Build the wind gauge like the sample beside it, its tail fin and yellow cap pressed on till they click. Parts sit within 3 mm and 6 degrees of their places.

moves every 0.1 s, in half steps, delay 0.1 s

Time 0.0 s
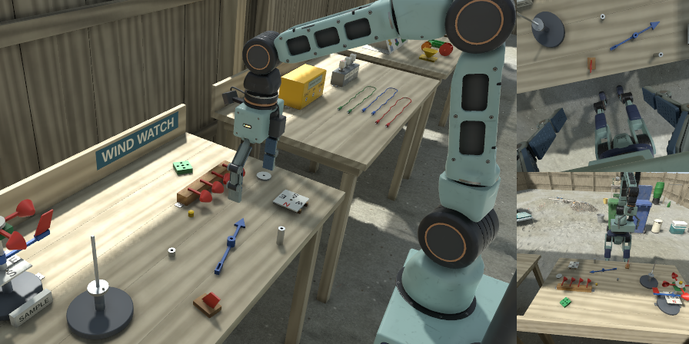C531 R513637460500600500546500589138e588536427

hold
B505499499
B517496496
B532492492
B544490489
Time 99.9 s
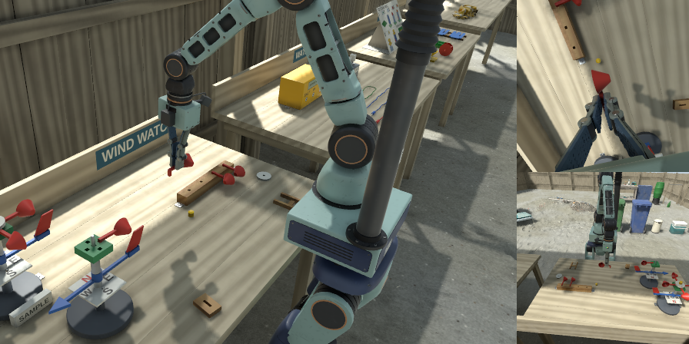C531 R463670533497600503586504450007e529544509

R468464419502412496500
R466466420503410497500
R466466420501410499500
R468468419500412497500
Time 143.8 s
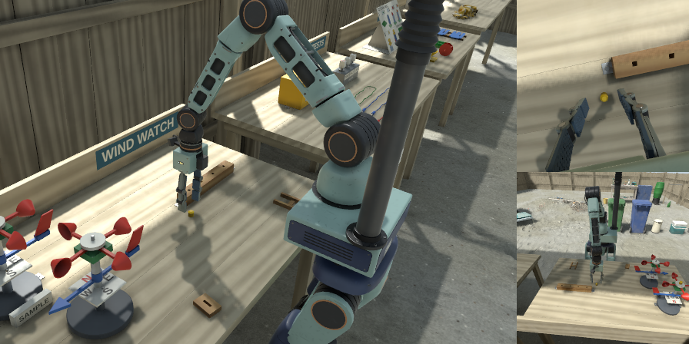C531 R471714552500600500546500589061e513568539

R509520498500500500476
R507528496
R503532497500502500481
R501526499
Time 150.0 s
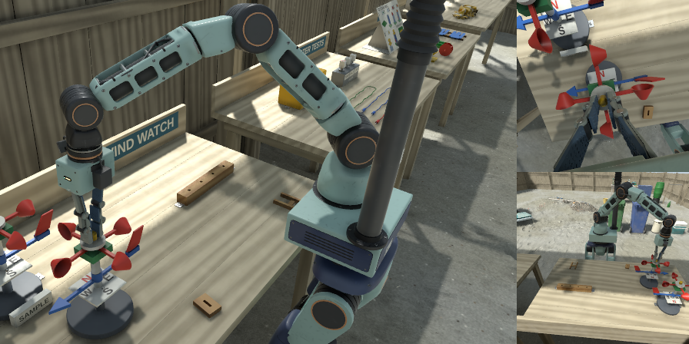C531 R431666449499600500546501589017e504563486

R500498500
hold
hold
hold
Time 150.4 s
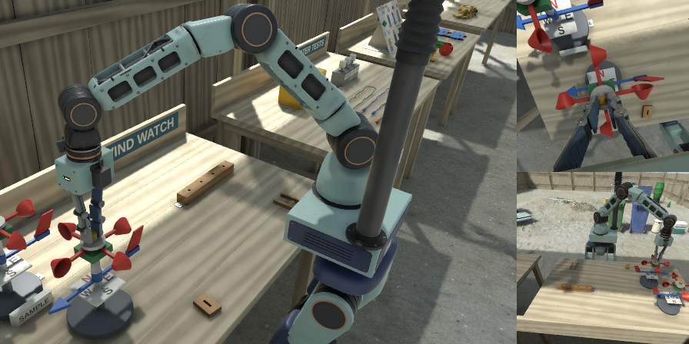C531 R431666449500600500546500589017e504563486

R500496500
R500492500
R500490500
R500492500
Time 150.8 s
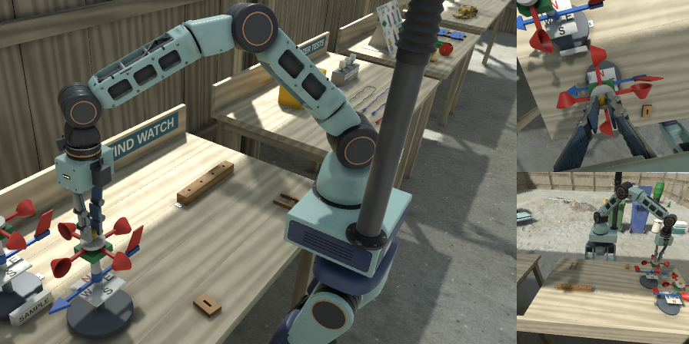C531 R431665449500600500546500589017e505563486

R500498500
R500506500
R500512500
R500512500
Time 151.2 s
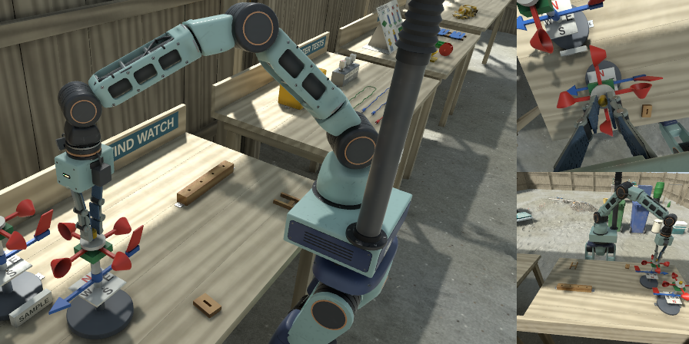C531 R431665449500600500546500589017e505562486

hold
hold
hold
R500500500500500500521
hold
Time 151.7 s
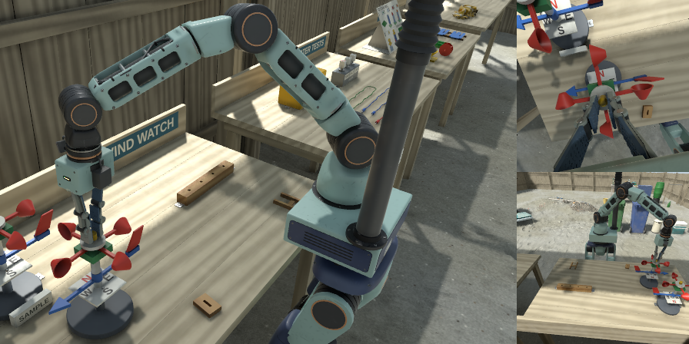C531 R431666449500600500546500589017e504563486

hold
hold
hold
hold
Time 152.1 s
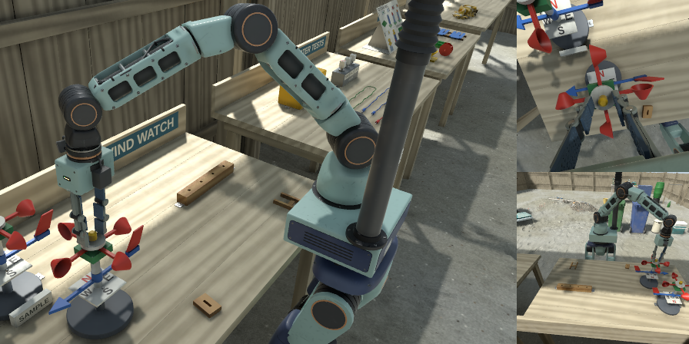C531 R431666449500600500546500589038e504563486

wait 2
R500488500
R500476500
R500474500
R500476500
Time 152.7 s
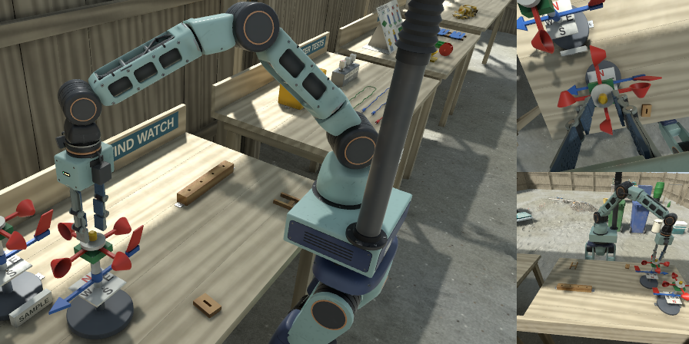C531 R431663449500600500546500589038e505562486

R500486500
hold
hold
R500502500500500500462
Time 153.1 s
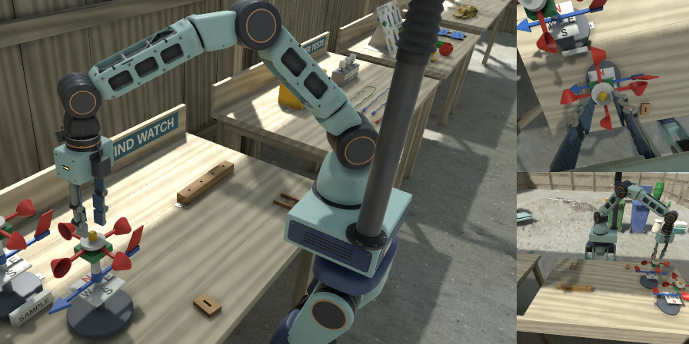C531 R431660449500600500546500589038e506561486

hold
hold
hold
hold
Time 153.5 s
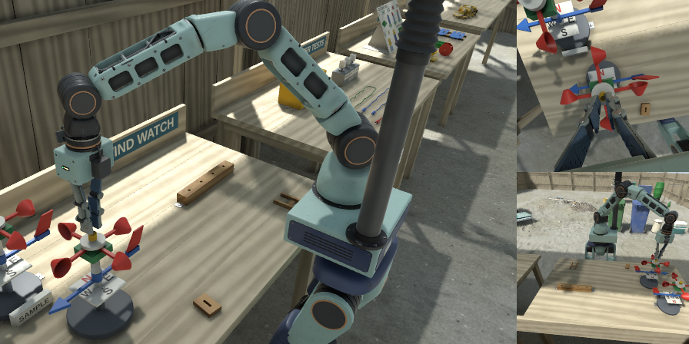C531 R431661449499600500546500589006e506561486

hold
hold
R500506500
R500512500
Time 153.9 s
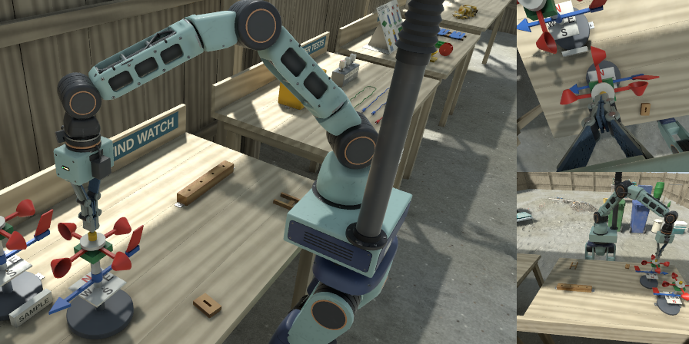C531 R431661449499600500546500589000e506561486

R500514500
R500512500
R500506500
R500506500
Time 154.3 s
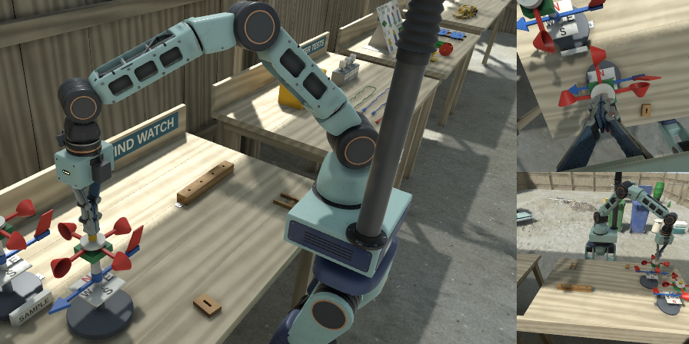C531 R431663449499600500546500589000e505562486

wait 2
R500514500
R500522500
R500528500
R500534500
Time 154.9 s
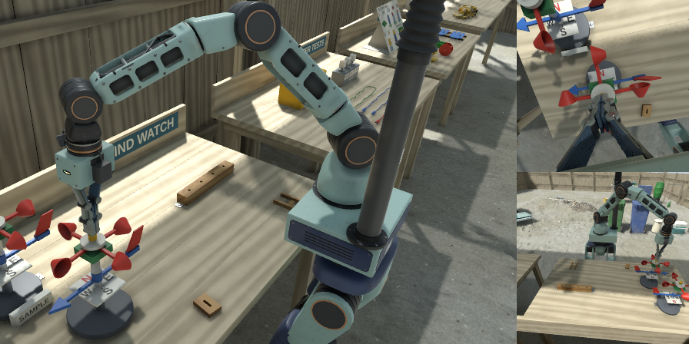C531 R431663449499600500546501589000e505562486

R500536500
hold
R500526500
R500518500
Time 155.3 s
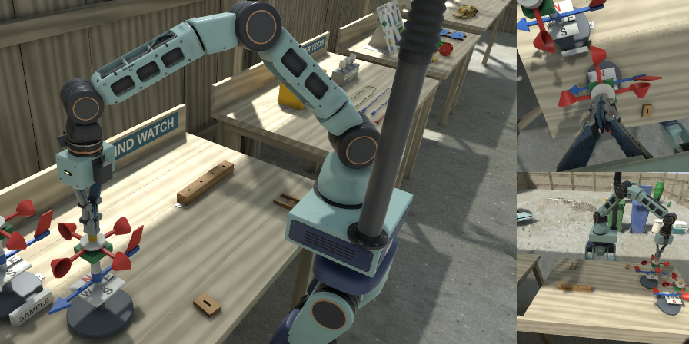C531 R431663449498600499546501589000e505562486

R500510500
R500504500500500497500
hold
R500504500
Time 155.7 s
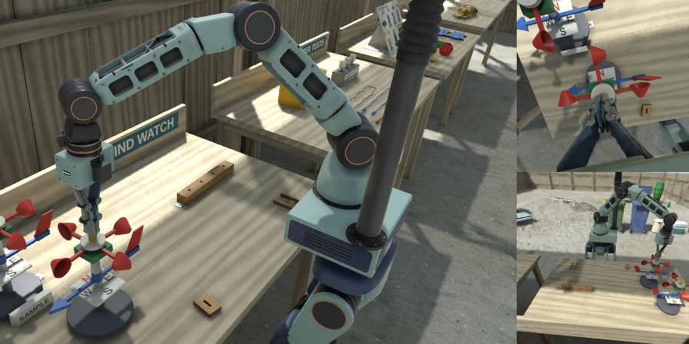C531 R431663449500600500546500589000e505562486

hold
hold
R500490500
R500472500500500500520
R504450502
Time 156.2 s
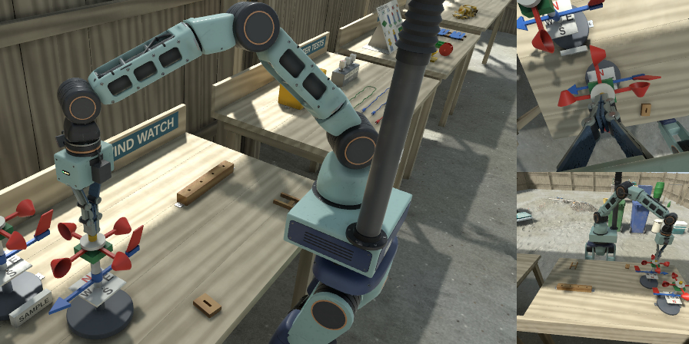C531 R431663449500600500546500589000e505562486

R512436505500500500540
R533426510500500500540
R556426514500500500540
R565434519501500499535
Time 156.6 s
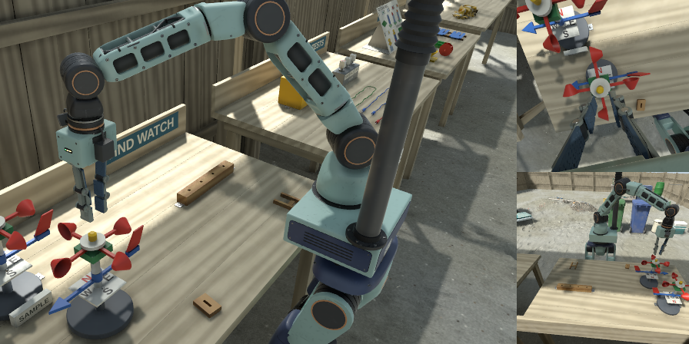C531 R435649450500600500546501589035e512556488

R559450517
R539466511
R525478507
R511490503
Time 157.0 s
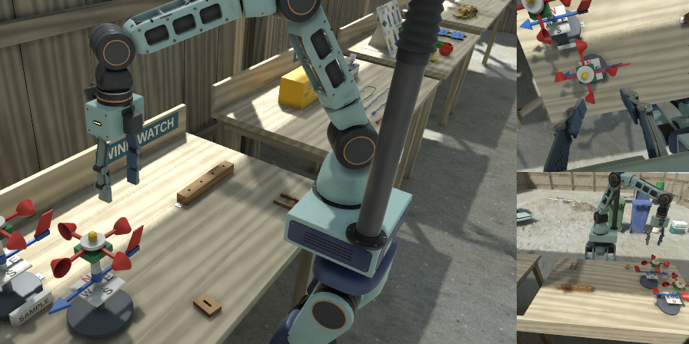C531 R447637453499600500546500589070e524546490

hold
hold
hold
R487506498
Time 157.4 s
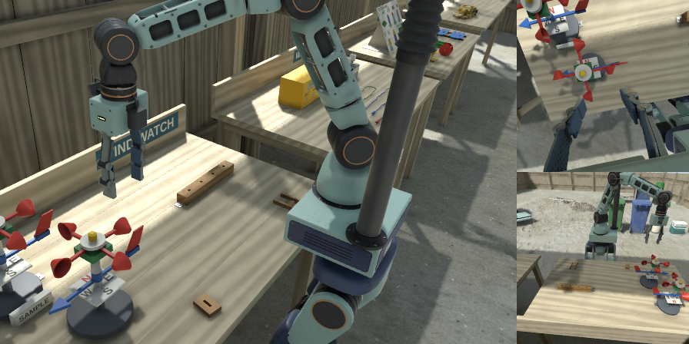C531 R448636454500600500546500589070e526546491

R472514493500500500487
R455528486
R441542483500500500473
R441556483
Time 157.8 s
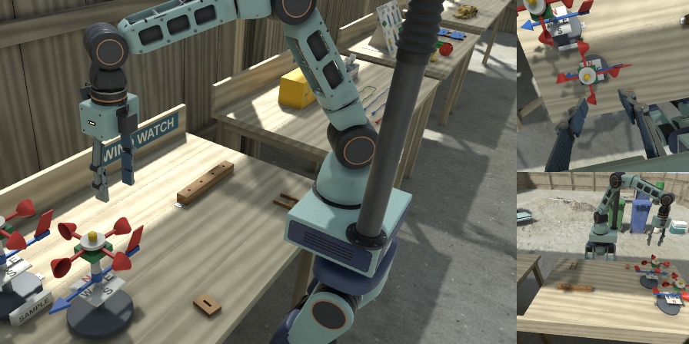C531 R443639452500600500546500589058e520549489

R451566484499500501486
R468572491
R483574496
R493564498
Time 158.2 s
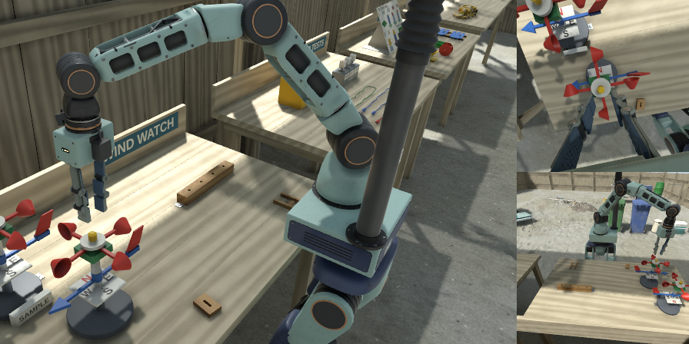C531 R432653449501600500546500589034e508559486

R499546499
R500530500
R500518500
hold
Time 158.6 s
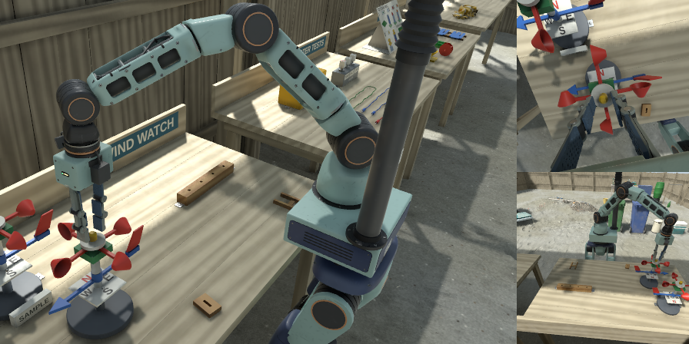C531 R431664449500600500546500589034e505563485

R500502500
hold
R500500500500500500474
hold
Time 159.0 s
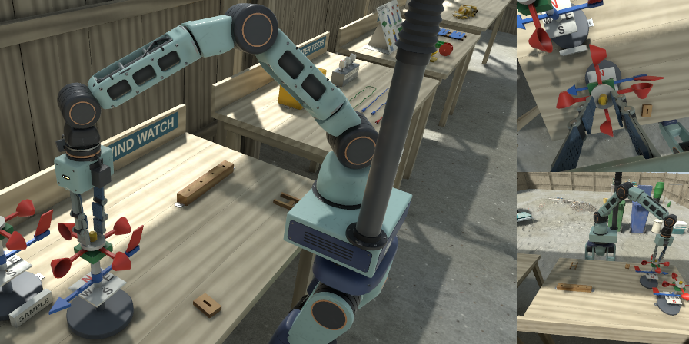C531 R431665449500600500546500589034e505563485

hold
hold
R500500500
hold
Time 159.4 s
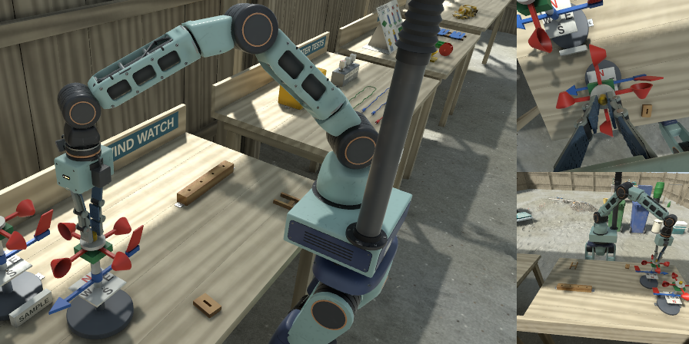C531 R431665449500600500546500589017e505563485

hold
hold
R500498500
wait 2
R500496500501500501521
hold
R500498500500500500500
R500498503
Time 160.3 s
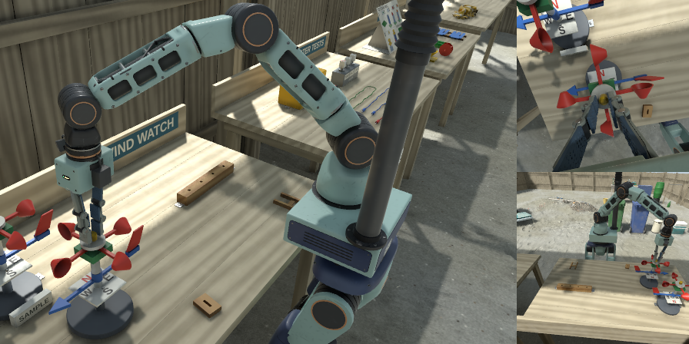C531 R431665448500600500546500589027e505562485

hold
hold
R501494499
R500480500
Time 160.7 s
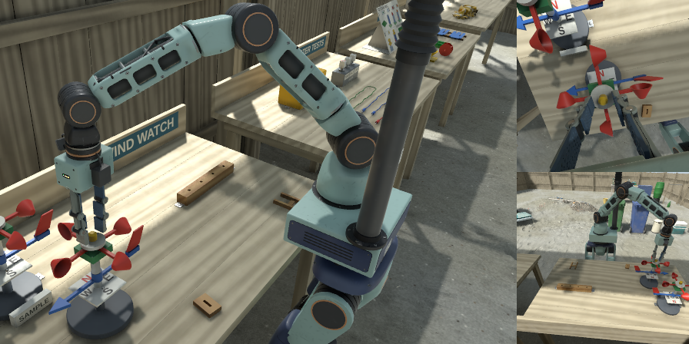C531 R431665449500600500546500589038e505563485

R503460500500500500512
R507442502
R522432507500500500531e530468516
R547426514
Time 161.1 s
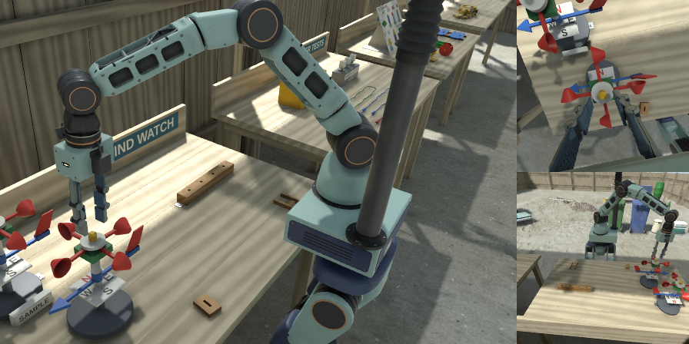C531 R432657449500600500546500589048e508560486

R563428519
R564440518
R550458514
R532472509
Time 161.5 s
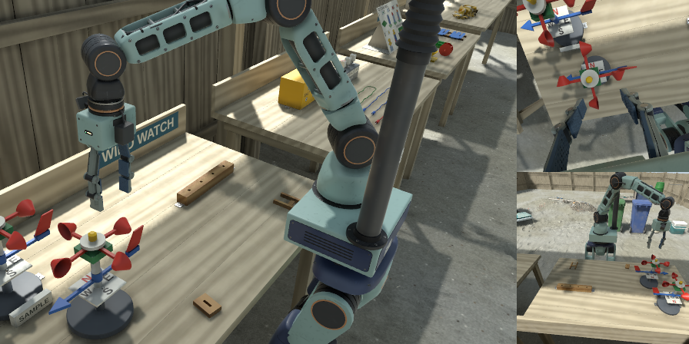C531 R444642452499600500546501589070e521549490

R515484505
R504494502
hold
hold
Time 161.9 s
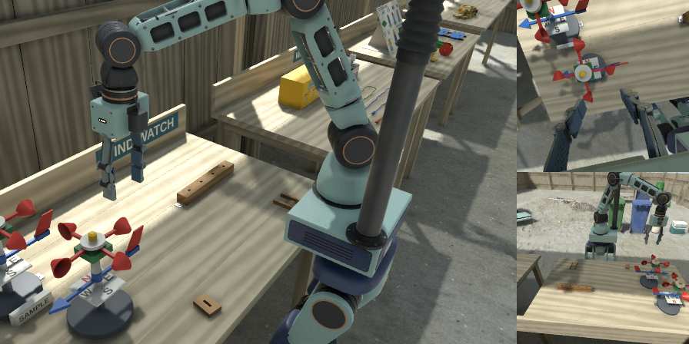C531 R448637454499600500546501589070e526546491

hold
hold
hold
hold
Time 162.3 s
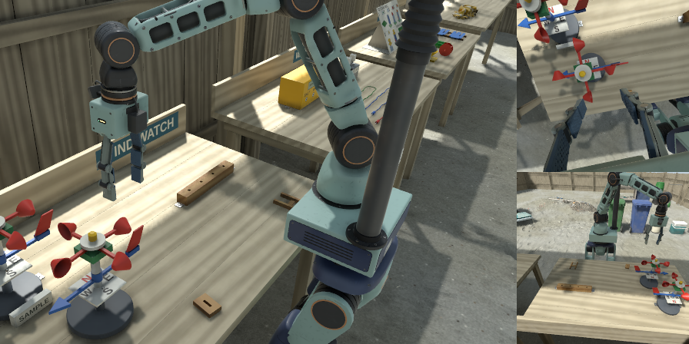C531 R448638454500600500546500589070e525546491

hold
hold
hold
hold
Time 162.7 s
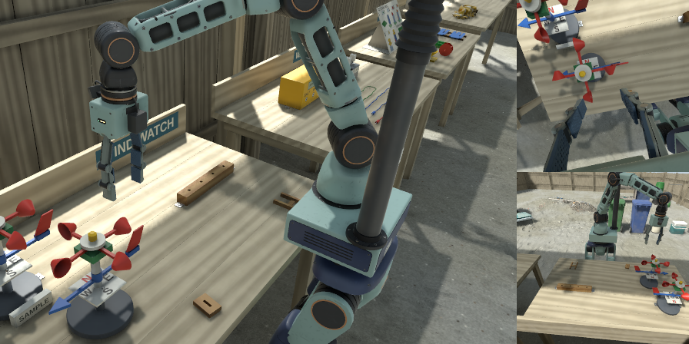C531 R448638454500600500546500589070e525546491

done
